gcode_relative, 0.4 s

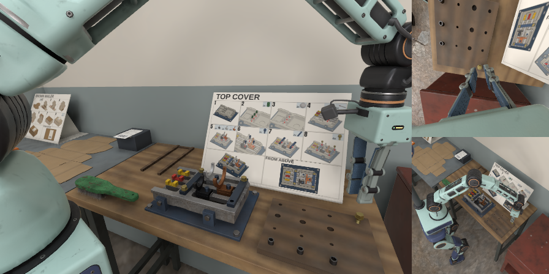R 540 -290 84, -1 1 -100, 76 65 0, 22. Base. Camera 53 -311 360, 68 64 -34, 67 -74 -6

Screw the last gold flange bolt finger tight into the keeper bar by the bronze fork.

G91 G1 X2.1 Y-7.9 Z-23.6 A0.3 B0.1 C4.0 S21.8
